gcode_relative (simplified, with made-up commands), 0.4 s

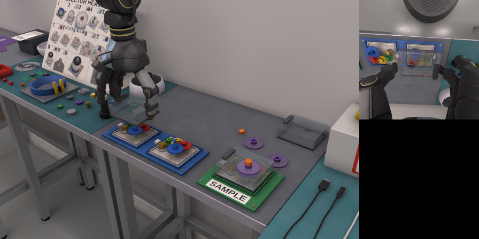R 438 -293 905, 1 0 -100, 40 92 0, 93, tips 0 -62 176, 30 95 176, 0 55 178, -30 95 176. Camera -315 -661 1348, 81 26 -52, 28 -96 -5

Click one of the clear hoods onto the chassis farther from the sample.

G91 G1 X-1.9 Y3.8 Z0.0 A0.2 B0.2 C0.0 S78.7
